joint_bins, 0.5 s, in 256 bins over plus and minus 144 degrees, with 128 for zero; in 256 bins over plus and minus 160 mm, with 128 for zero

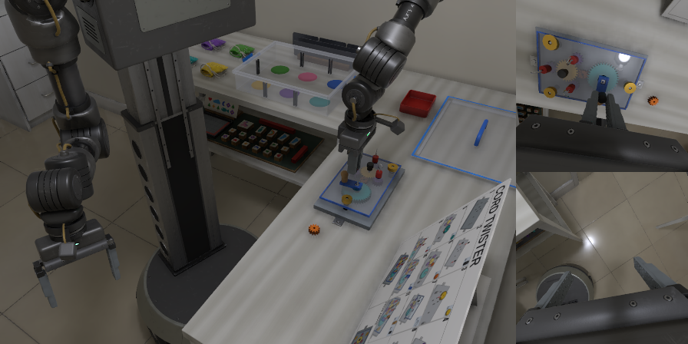R joints -12 -2 23 127 7 -99 -29, 333 -402 96, 23 -13 -97, -1 -99 13, 110. L joints 82 34 -122 112 -58 -19 4, 412 250 100, 0 0 -100, 34 -94 0, 15. Torso joints 869. Base. Camera 954 -413 789, -63 44 -64, 60 80 -4

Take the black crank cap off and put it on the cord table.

128 128 128 128 128 128 128 255 120 124 125 133 130 117 136 0 128 128 128 128
